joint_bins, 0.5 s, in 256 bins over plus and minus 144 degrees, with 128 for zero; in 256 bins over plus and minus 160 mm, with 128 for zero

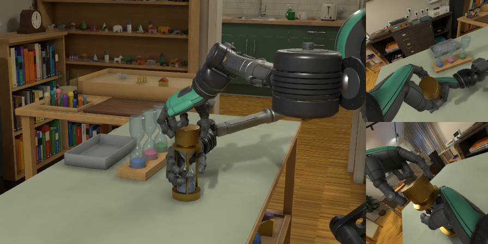R joints 29 51 -39 94 138 -43 -13, 486 -99 78, -29 93 -23, 95 30 4, 23, tips 15 29 123, 20 87 127, 4 49 125, -13 67 121, -28 71 108. L joints 100 21 -92 101 62 -56 79, 499 -132 159, -12 -34 -93, -96 30 1, 60, tips 15 -9 124, 24 -84 126, 6 -84 126, -10 -41 58, -22 -41 51. Torso joints 213. Base. Camera 522 1044 477, -1 -97 -24, -100 1 1

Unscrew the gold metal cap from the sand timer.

130 127 127 125 128 123 128 22 128 128 128 128 128 128 128 128 128 128 128 128 128 128 128 122 122 137 107 164 124 61 157 128 127 128 128 128 128 128 128 128 128 128 131 128 129 134 129 128 128 128
